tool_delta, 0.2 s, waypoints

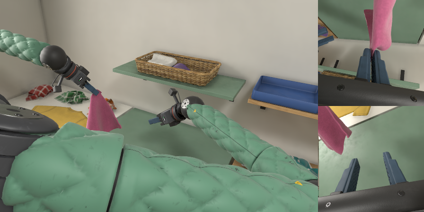R 1 518 867, -65 56 52, 64 4 76, 43. L -254 406 889, 55 77 33, -59 8 80, 4. Base. Camera 1558, 1 46 89, 100 -3 0

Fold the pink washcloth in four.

R497500502504503496503 L497501496507501511496 B500500500
